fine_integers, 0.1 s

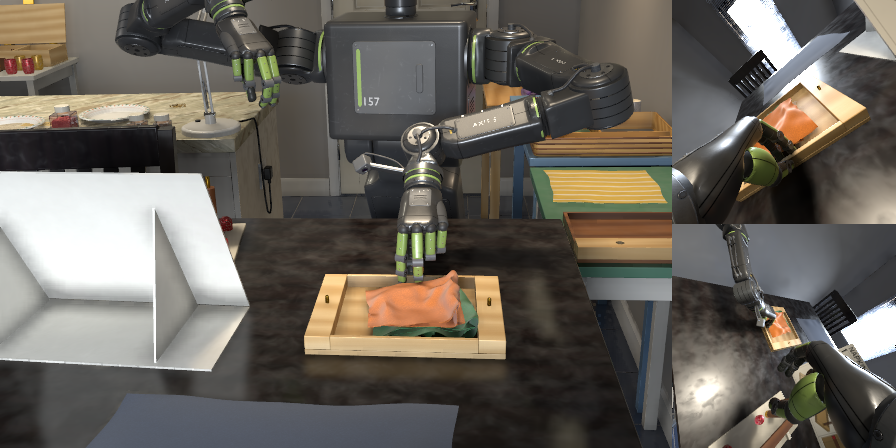R 349 -188 1186, 0 0 -100, 66 75 0, 40, tips 15 20 124, 24 74 125, 6 75 125, -10 40 66, -21 39 60. L 511 108 940, 22 3 -98, -97 -13 -22, 1, tips 16 -41 124, 29 -56 126, 4 -57 125, -10 -41 57, -21 -40 52. Base. Camera 1693 336 1482, -90 -26 -35, -27 96 -4
34900,-18799,118568,11125,29344,6,3983,1477,1965,12443,2390,7441,12507,605,7456,12544,-999,4049,6566,-2101,3939,5960,51120,10829,94050,-22323,19525,-2101,66,1607,-4064,12366,2917,-5600,12642,413,-5660,12519,-954,-4118,5744,-2122,-4035,5242,0,0,0

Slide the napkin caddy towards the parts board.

34814,-18813,118594,11122,29337,24,3999,1485,1947,12444,2387,7446,12504,602,7461,12540,-1002,4051,6549,-2118,3943,5948,48294,9551,94046,-22250,19641,-2090,0,1900,-7107,10751,1999,-3662,11821,554,-4088,11663,-1005,-4166,5649,-2103,-4079,5204,4,-4,0
